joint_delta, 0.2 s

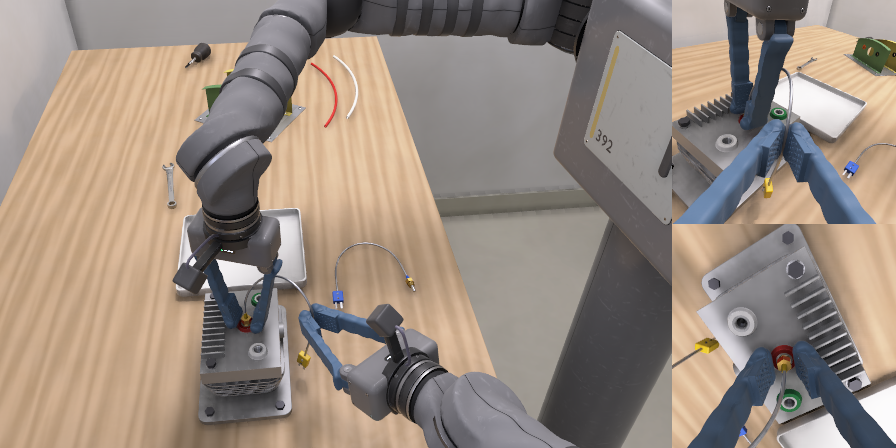R joints 94 17 -101 80 -114 98 -29, 581 -43 90, 0 0 -100, 88 -48 0, 18. L joints 74 55 -103 121 134 9 111, 503 19 126, 43 -87 -24, -90 -44 -1, 0. Camera 610 531 731, -19 -73 -65, -97 26 0

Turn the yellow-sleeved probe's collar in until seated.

R500499500496503502495482 L499500501500500500500499
